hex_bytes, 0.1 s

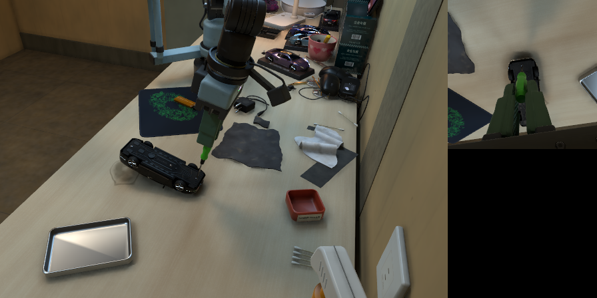R -13 352 509, -22 97 8, -31 1 -95, 14. Camera 484, 2 60 80, 100 -4 0

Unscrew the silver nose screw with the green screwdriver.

7FC7F98017FD80052CEC6
